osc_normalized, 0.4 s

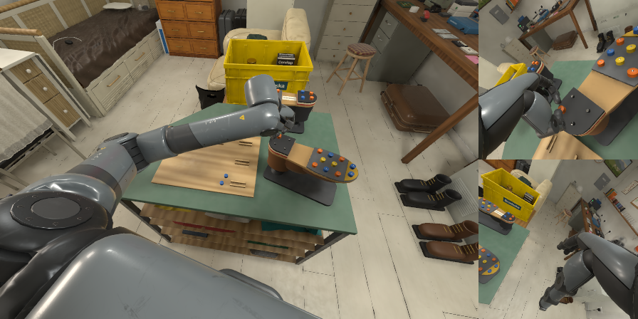R 505 -335 1281, 0 0 -100, 100 0 0, 96, tips 17 -13 122, 29 106 123, 6 107 125, -18 107 121. L 588 63 923, 1 0 -100, -92 39 0, 2, tips 18 -32 107, 25 -59 109, 6 -44 74, -13 -41 66. Base. Head 21 53. Camera 120 27 1368, 57 22 -79, 36 -93 0

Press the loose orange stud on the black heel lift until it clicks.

[0.000, 0.000, 0.000, 0.000, 0.000, 0.000, -1.00, 0.000, 0.000, 0.000, 0.000, 0.000, 0.000, 0.000, 0.000, 0.000, 0.000, 0.000, 0.000, 0.002, -0.001, -0.035, 0.000, 0.000, 0.000, 1.00, 0.000, -0.021, 0.001, -0.005, 0.048, 0.001, 0.000, 0.000, 0.000, 0.000, 0.000, 0.000, 0.000, 0.000, 0.000, 0.000, 0.000]
